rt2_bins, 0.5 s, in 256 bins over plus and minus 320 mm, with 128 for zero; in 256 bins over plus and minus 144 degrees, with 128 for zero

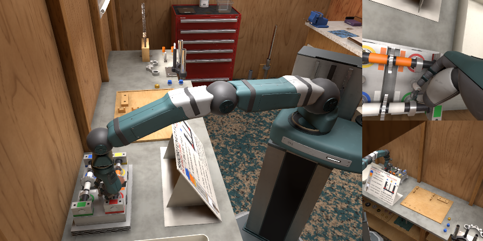R 575 -500 131, 11 -64 -76, -5 76 -65, 6, tips 16 30 124, 16 59 125, 7 44 72. Base. Camera 927 47 846, -68 -45 -58, -56 83 2

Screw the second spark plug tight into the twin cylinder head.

0 129 128 128 131 121 92 255 128 129 128 128 127 128 128 128 126 128 128 128
